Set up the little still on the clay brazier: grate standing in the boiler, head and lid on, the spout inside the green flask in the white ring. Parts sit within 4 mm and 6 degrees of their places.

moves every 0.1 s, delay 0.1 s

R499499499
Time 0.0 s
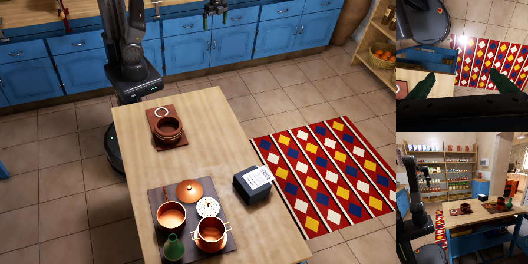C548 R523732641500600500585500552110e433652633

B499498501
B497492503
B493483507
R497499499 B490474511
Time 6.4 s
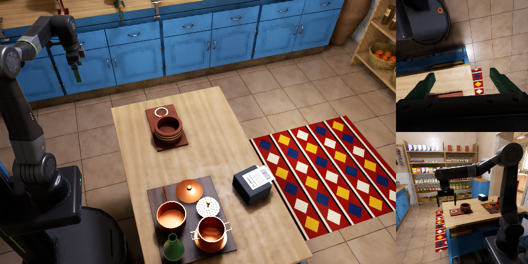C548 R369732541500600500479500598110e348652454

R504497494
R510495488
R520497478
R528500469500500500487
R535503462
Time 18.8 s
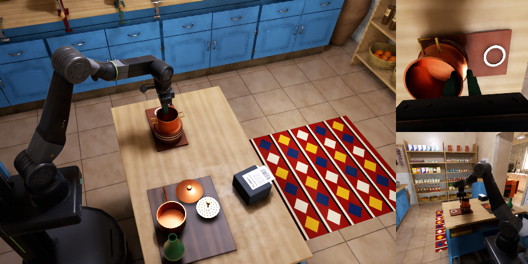C548 R464769519500600500470500595026e393670475

hold
R499496499
R499491499
R499482498
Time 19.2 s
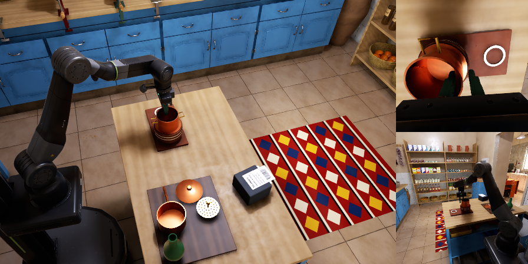C548 R464769519500600499470501595026e393670475

R500470497
R502462491
R508462479
R513471466500500500506
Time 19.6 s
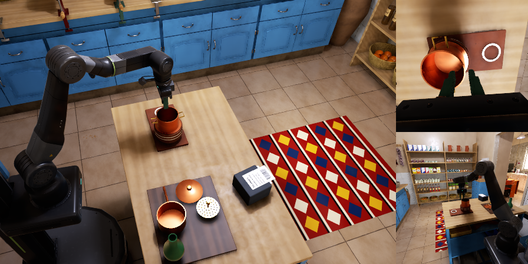C548 R464756517500600499470501595026e390667472

R518486456
R520500451500500500510
R520506450
R520507451500501500513
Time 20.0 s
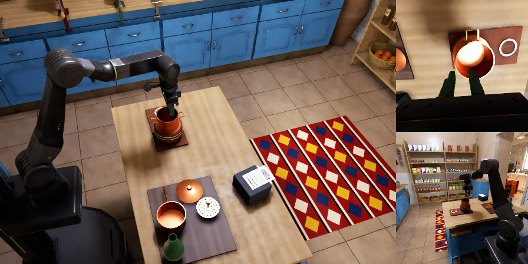C548 R473751498500600500470500595035e391664464

R519508450
R520508450500500500503
R520508451
R520508451
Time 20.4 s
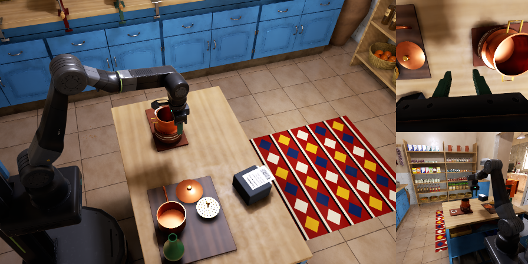C548 R482755477500600500471500596042e396665456

R520507451499501499500
R520507451
R520508451
R520508451500501500503
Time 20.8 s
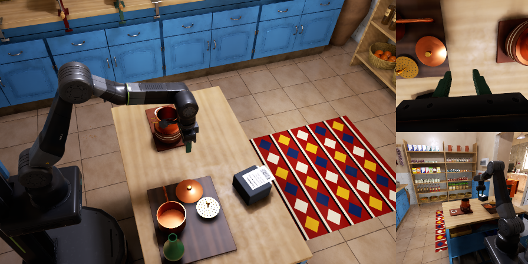C548 R491759456500600500471500596042e403667449

R520508451
R519508451
R519508451
R520507451
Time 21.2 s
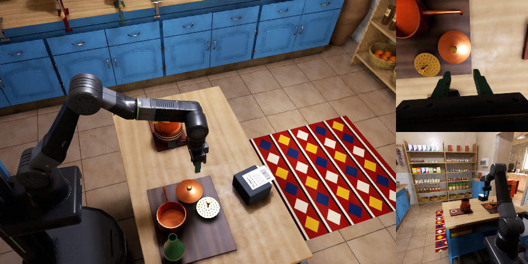C548 R500762435500600500472500596045e411672441

R520508451
R519511454
R516516461
R512518471
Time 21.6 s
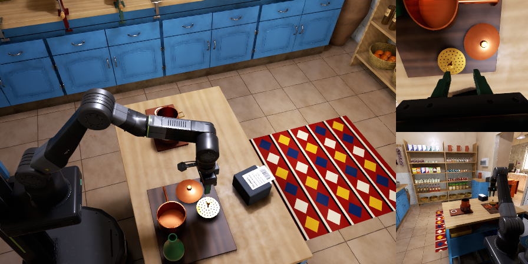C548 R509767415500600500472500596045e421679432

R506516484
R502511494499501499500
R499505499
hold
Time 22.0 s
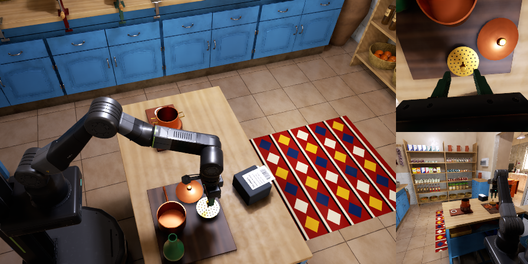C548 R511773408500600500473500596045e426684428

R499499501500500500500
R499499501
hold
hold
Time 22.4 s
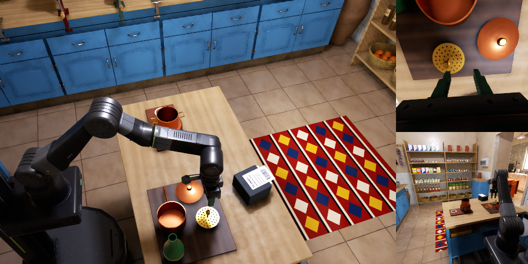C548 R511774408500600500473500596045e426684428

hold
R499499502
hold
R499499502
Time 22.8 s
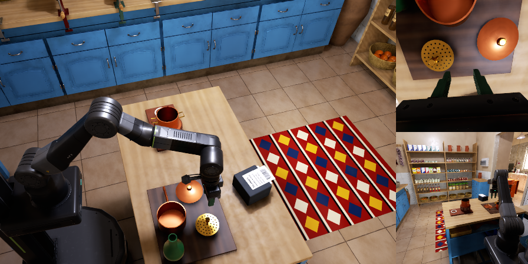C548 R511774409500600500473500596045e426684428

hold
hold
R498493499
R498487496
R498484484
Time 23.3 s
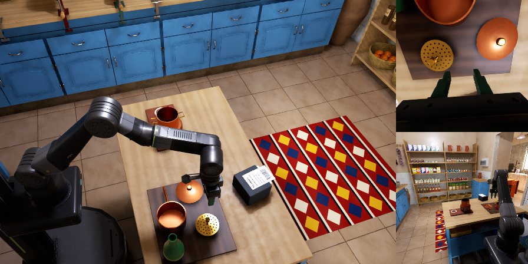C548 R511773409500600500473500596045e425684429

R497488472
R497503463
R497521464
R497533475
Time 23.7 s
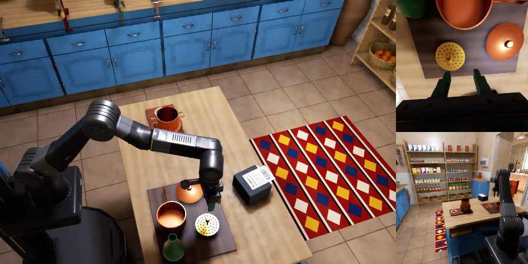C548 R511769398500600500473500596045e425684423

R498535488
R499527497
R498517499
R498507500
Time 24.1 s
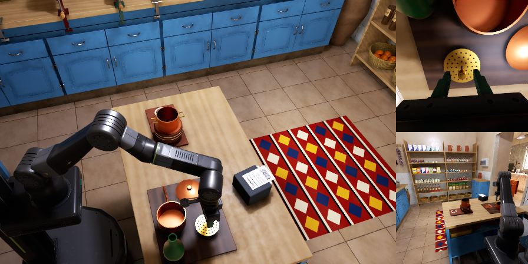C548 R510783391500600500473500596045e429689419

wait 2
R499499501500500500460
R499499501500500500460
R499499501500500500460
hold
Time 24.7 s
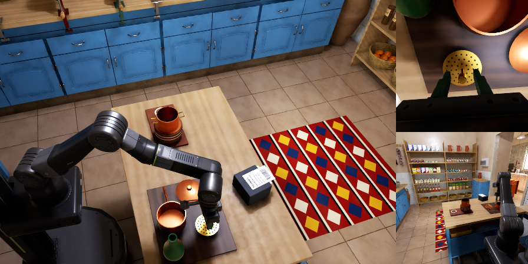C548 R510785391500600500473500596044e430690419

R499499500500500500465
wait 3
R499499501
hold
hold
R498494503
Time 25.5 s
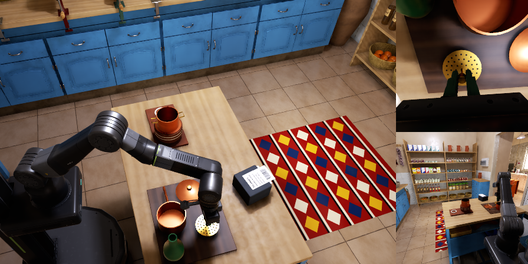C548 R510785391500600500473500596015e430690419

R496487508
R492479518
R488475529
R485474539
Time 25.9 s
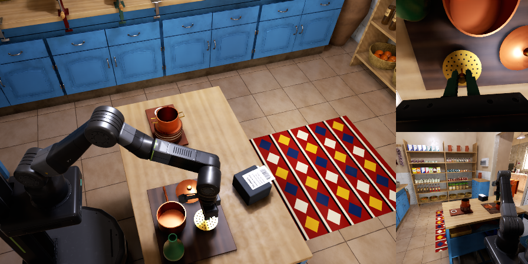C548 R508779396500600500473500596015e427686421

R483474544
R482475547500499500500
R482477548
R482478548
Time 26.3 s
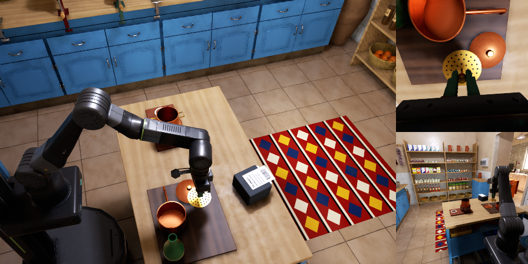C548 R501769415500600499472501596015e418676430

R481479548
R481479548
R481479548
R482479548501499500500
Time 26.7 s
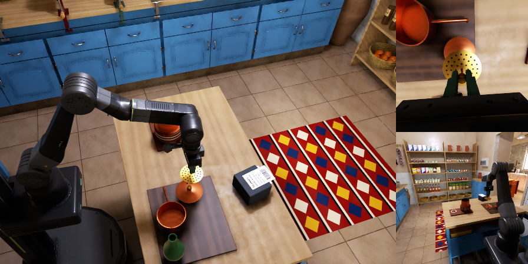C548 R494760435500600499472501596015e408669439

R482479548
R481480547
R481480547
R482479547500499500500
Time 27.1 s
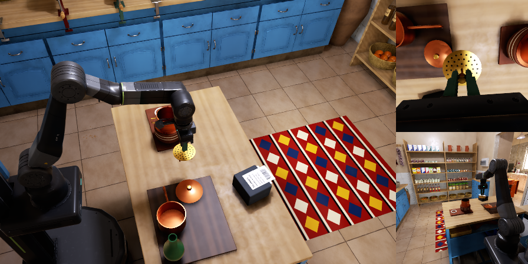C548 R486752456501600500471500596015e399664446

R482479548
R482480548
R482481548
R481483548
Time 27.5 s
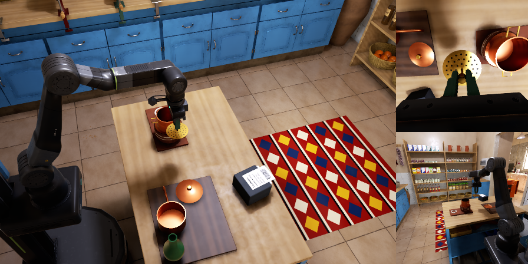C548 R478743477501600499471501596015e392662453

R481487549501499500500
R481495549
R482504547
R485517538
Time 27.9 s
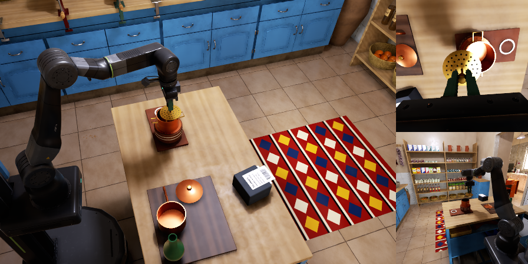C548 R471740498501600500470500595015e388662459

R489527526
R494525512
R497516503500500500500
R498508499
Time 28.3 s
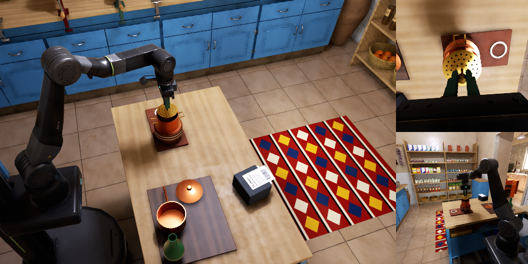C548 R467749508500600500470500595015e388664466

R499502499
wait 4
R499499498
R500499497
hold
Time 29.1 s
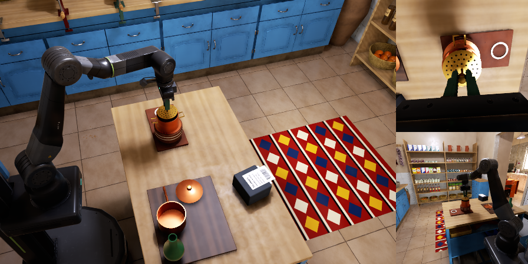C548 R467751508500600500470501595015e389664466

hold
hold
R498504499
R498511499
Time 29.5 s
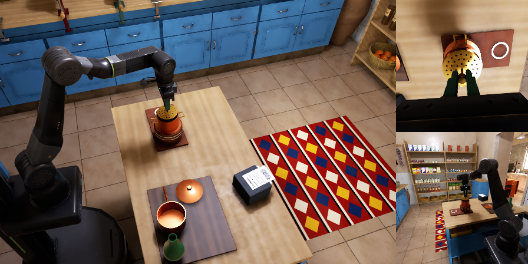C548 R467751508500600500470501595015e389664466

R499520499
R499526499
R499530499
R499530499
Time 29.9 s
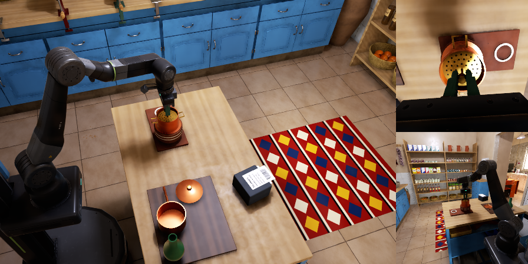C548 R467759508500600499470501595015e391666467

R499524499
R499515499
R499507499
R499501499
